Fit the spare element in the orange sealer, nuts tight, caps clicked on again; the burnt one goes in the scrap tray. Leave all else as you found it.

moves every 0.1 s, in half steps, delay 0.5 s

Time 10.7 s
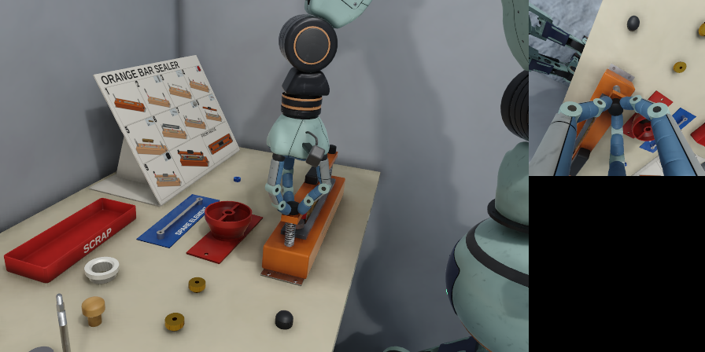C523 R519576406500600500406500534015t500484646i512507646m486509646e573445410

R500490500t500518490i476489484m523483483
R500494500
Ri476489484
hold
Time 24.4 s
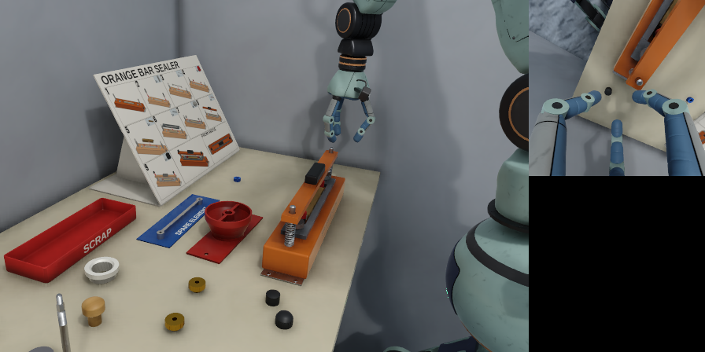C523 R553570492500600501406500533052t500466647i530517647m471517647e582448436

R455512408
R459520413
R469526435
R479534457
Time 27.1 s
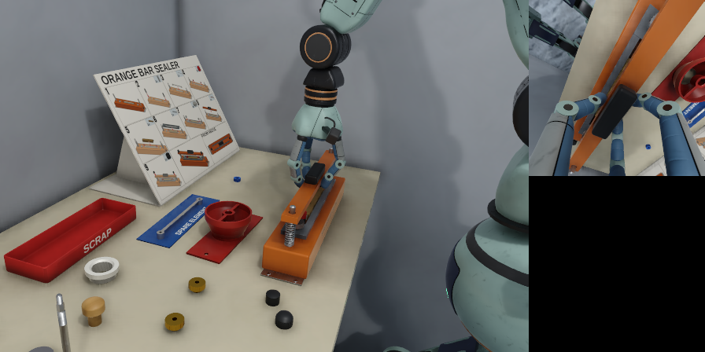C523 R532581446500600500406500533037t500475649i521515647m476515647e575446422

R500488500
R500476500
R498468501
R498462501
R500460500
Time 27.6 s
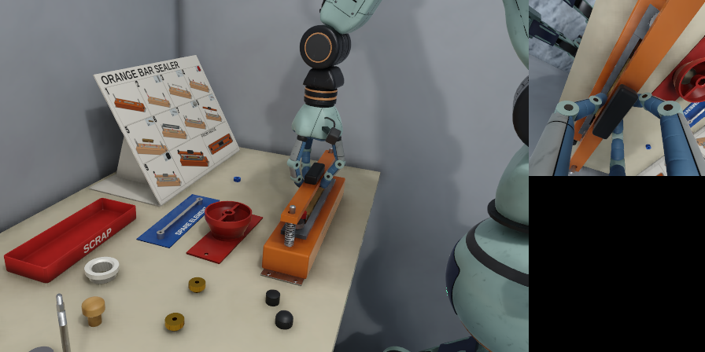C523 R532581446500600500406500533036t500476649i522515646m477515647e574446422

R500464500
R500478500
hold
hold
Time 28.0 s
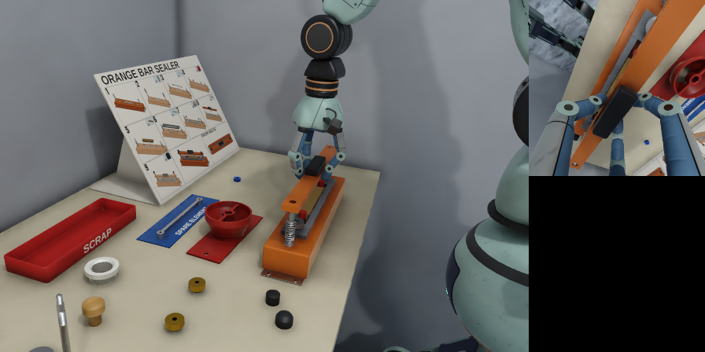C523 R532576446500600500406500533036t500476649i522515646m477515647e577445421

hold
R493476487500498500500
R483458470
R468462445
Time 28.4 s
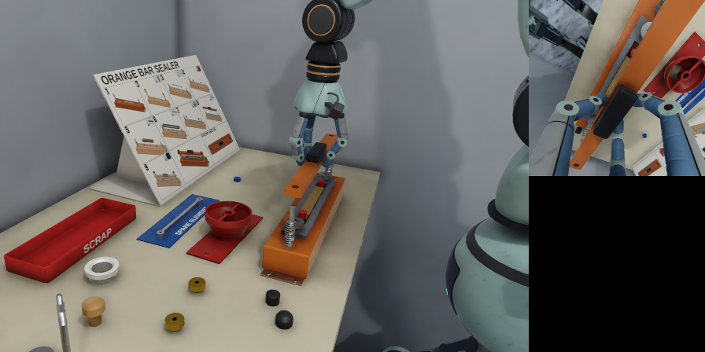C523 R532570446500600500406500533036t500476648i522515646m477515647e582442418

R457478424500498500500
R451494413500496500500
R448506412
R450514412500498500500
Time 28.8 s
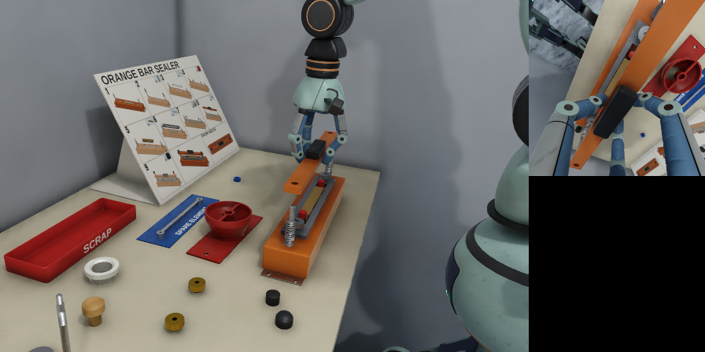C523 R530567444500600500405500533036t500476648i522515646m477515647e584442417

R451520413501498502500
R451526415499496503500
R451532415
R451538415498498501500
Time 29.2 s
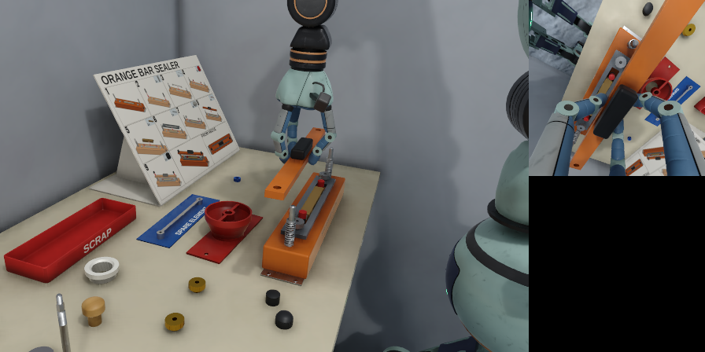C523 R521563427500600501405500531036t500476648i522515646m477515647e584441413

R453540419500498500500
R455546418501498502500
R456554422499496503500
R460562429
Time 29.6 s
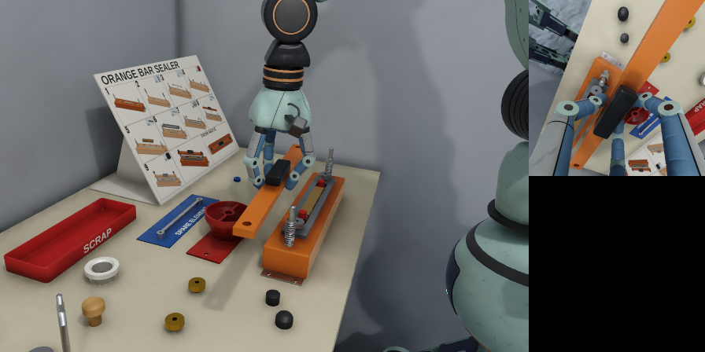C523 R510568408500600502404499529036t500476648i522515646m477515647e575444410

R466568438
R473578452501498502500
R482582468
R490566484
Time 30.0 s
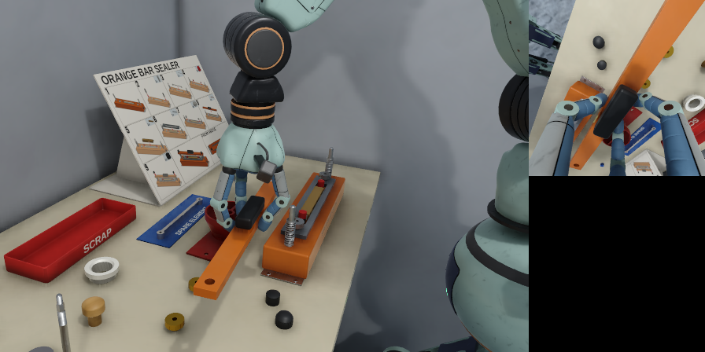C523 R500578390500600503404499527036t500476648i522515646m477515647e561451404

R497544497
R501526502
R503514501
R500506500
